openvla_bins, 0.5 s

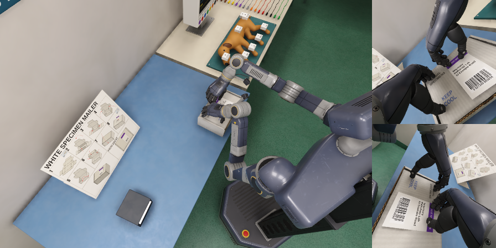R 168 -128 1241, -1 48 88, -76 57 -32, 25, tips 16 28 124, 21 67 125, 4 69 125, -13 70 121, -28 72 109. L 149 -39 1195, -2 46 89, 78 56 -27, 75, tips 15 -1 125, 21 -92 125, 4 -91 124, -13 -93 121, -28 -94 108. Base. Camera 1923, 0 -48 -88

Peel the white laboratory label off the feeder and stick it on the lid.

154 140 124 129 130 127 75 128 128 128 128 128 128 128 128 128 128 128 128 128 128 128 128 128 128 128 128 128 209 128 128 128 129 126 128 127 126 128 128 128 128 128 128 128 128 128 128
